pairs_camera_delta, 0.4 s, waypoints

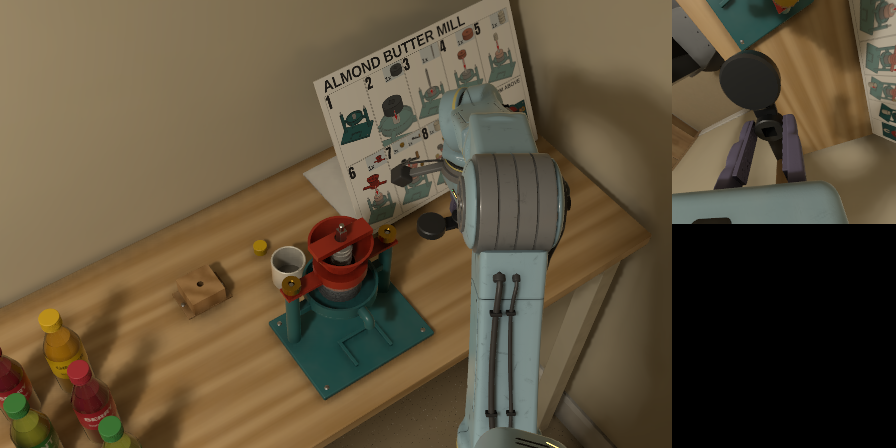R 184 -24 1355, 0 62 79, -30 -75 59, 29. Base. Camera 2062, 1 -62 -79

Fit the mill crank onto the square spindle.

position x=-142 y=-19 z=-82 rotation rx=+0.3 ry=-7.8 rz=-10.0 grip=-29 | base forward=+0 left=+0 turn_left=+0.0
